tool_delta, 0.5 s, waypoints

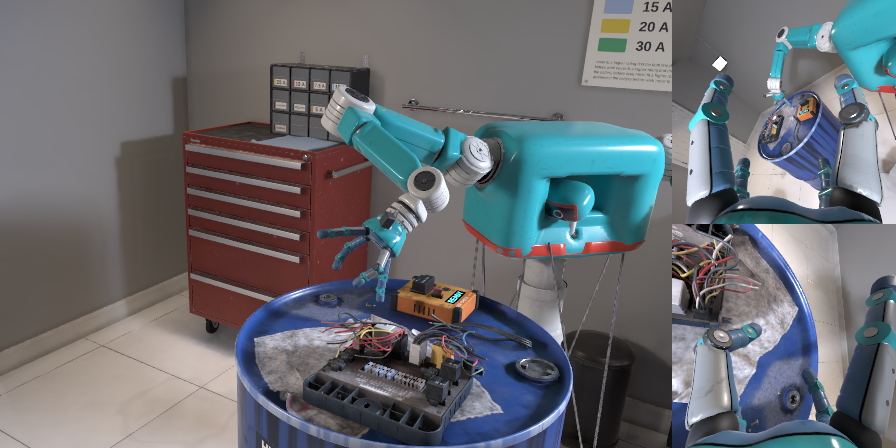R 37 415 1020, -68 67 -31, -43 -2 90, 66, tips 0 -40 123, 97 0 108, 0 40 123, -95 0 110. L 715 197 1095, -98 10 15, 14 -4 99, 126, tips 0 73 123, 73 0 123, 0 -73 123, -73 0 123. Camera 1397, 1 30 95, 100 -4 0

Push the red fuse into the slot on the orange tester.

R548512443500500500499t500500500i500500500m500500500r498500498 L500500500500500500500
